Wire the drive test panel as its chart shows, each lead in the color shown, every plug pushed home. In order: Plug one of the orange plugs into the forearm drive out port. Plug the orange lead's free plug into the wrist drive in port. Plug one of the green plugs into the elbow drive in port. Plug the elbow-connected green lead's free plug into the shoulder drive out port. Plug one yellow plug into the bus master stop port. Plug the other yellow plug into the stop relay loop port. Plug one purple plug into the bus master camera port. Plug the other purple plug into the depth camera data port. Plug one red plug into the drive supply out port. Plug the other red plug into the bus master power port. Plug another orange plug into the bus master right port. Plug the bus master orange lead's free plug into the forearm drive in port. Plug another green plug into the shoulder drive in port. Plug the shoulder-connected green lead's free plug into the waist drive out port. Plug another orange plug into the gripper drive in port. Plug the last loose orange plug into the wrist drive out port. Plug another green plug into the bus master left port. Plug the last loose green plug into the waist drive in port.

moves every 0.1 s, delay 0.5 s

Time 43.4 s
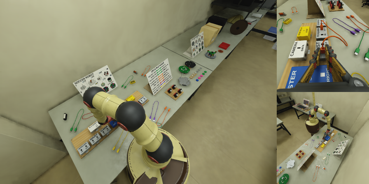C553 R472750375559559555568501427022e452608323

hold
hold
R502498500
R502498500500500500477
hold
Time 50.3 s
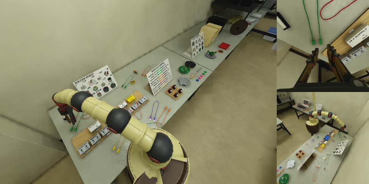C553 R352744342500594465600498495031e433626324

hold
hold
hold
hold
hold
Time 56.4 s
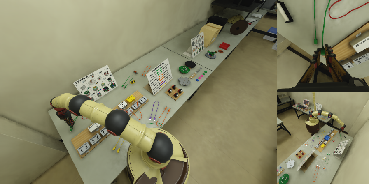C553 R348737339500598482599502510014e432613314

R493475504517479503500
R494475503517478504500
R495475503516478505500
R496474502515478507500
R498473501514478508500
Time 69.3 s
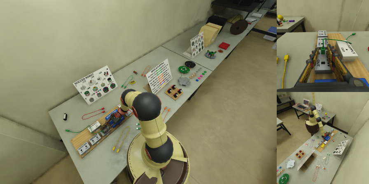C553 R425751330432537437431497572031e493629337

R506458513488510484500
R496457506486512482500
R489460500485512482500
R483466497485513482500
R478473497485514482500
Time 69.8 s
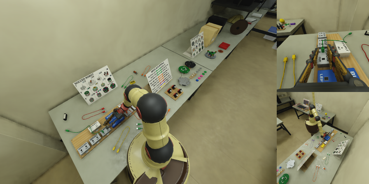C553 R433739338431539439436507576031e499618339

R474479496485514483500
R472483497485515484500
R471487497485516484500
R472490496485516484500
R473493495484516484500
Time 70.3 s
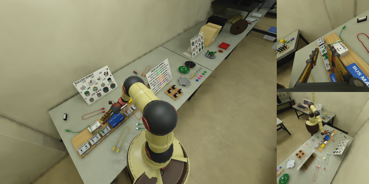C553 R427721340432547444464545582031e498597333

R473495496485517485500
R473496496485518485500
R473496497485518486500
R474497497485518486500
R474498497485518486500
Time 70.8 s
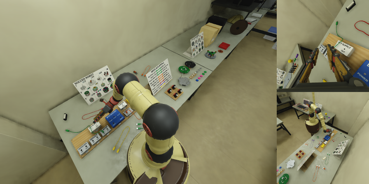C553 R410715338432554450509573567031e490589328

R475498496485519487500
R475498497486519487500
R475498497486520487500
R475498497485520488500
R475498497485520489500
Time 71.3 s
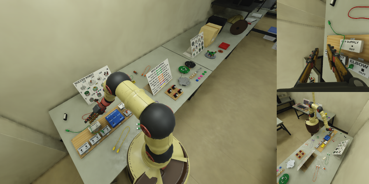C553 R396715336432559457547580537031e482585325

R475498497486520489500
R475498497486521489500
R476498496486521490500
R475498497486522491500
R475499497486522491500
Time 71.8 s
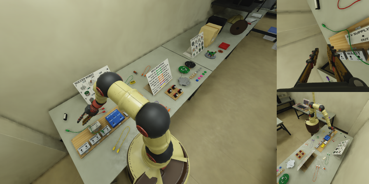C553 R383715335432564464569572499031e474583322

R474500497486522491500
R474501497486522492500
R474502497486522492500
R474504497487523493500
R474506496487523493500
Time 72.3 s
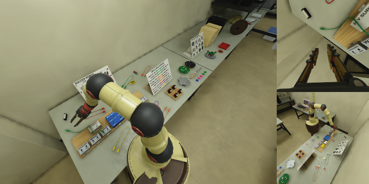C553 R369715333433569473572552454031e466581318

R475509496487523494500
R475513497487523494500
R477518497487524495500
R481523498487524496500
R486528498488524496500
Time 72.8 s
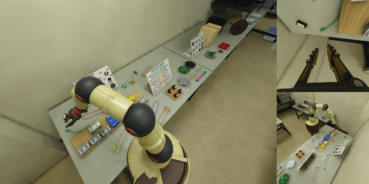C553 R355718332434573483551527418031e456582314

R489533499488524496500
R491536499488524497500
R494538499489522498500
R496536499491519498500
R498524500495512499500
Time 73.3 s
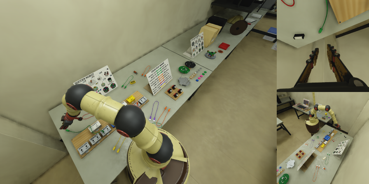C553 R343730330437577493513501401031e445591310

R500508500498505500500
hold
hold
hold
hold
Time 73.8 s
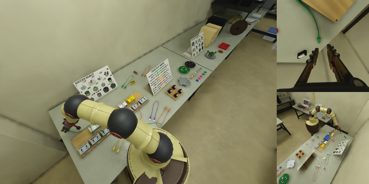C553 R339748330440580501478484404031e438606308

R501511499499502500500
R500522499498504500500
R501524499499504500500
R500514500
R503505500
